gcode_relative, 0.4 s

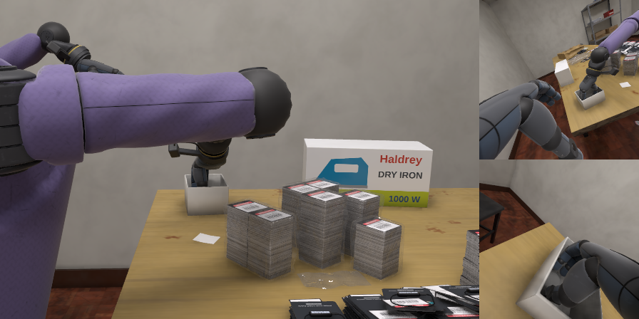R 632 -43 20, -1 1 -100, 63 78 0, 29, tips 17 18 106, 26 62 106, 7 62 106. L 568 184 213, -5 -34 -94, -79 59 -16, 83, tips 17 11 104, 26 -92 107, 7 -92 107. Camera -75 -767 326, 74 64 -21, 66 -75 1

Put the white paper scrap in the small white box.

T1 G91 G1 X-1.3 Y-0.9 Z28.0 A0.0 B0.0 C0.0 S36.2
T1 M100 (thumb) 0.1 -4.4 0.0
T1 M100 (index) 0.0 4.1 0.0
T1 M100 (middle) 0.0 4.1 0.0
